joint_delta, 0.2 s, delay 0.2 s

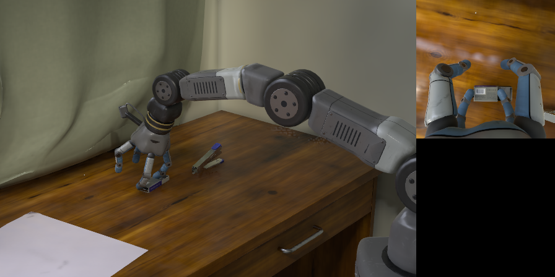R joints 36 63 39 1 52 132, 532 -369 32, 36 -24 -90, -92 -23 -31, 71, tips 0 -42 123, 42 0 123, 0 42 124, -41 0 123. Torso joints 47. Camera 437 1030 631, -4 -94 -35, -100 4 -1

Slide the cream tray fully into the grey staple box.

R499517460499523501513t500494500i506500500m500507500r493500500
